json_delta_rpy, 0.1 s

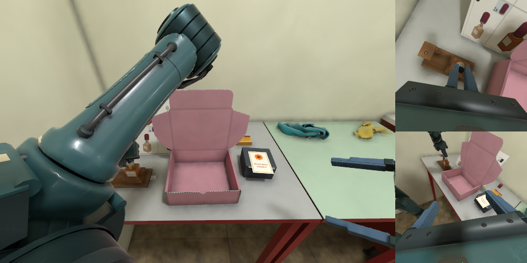R 404 -69 281, 9 89 -45, 92 10 39, 110. L 296 490 128, 37 39 -85, 72 -69 0, 13. Base. Head 34 36. Camera 101 49 556, 66 46 -59, 57 -82 0

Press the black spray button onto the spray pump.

{"left": {"grip": 0.00}}
